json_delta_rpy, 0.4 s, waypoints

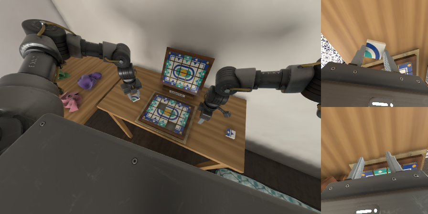R 465 -112 845, 0 0 -100, -99 10 0, 58. L 478 330 846, 0 1 -100, 77 -64 0, 47. Base. Camera 116 23 1411, 51 17 -84, 33 -95 0

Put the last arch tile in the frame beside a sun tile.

{"right": {"position": {"x": -13.4, "y": -148.7, "z": -7.1}, "rotation": {"roll": 0.0, "pitch": 0.0, "yaw": -0.5}}, "left": {"position": {"x": 7.4, "y": -145.5, "z": -0.4}, "rotation": {"roll": -0.3, "pitch": 0.4, "yaw": 26.2}, "grip": 0.37}, "base": {"forward": -0.1, "left": 0.0, "turn_left": 0.0}}
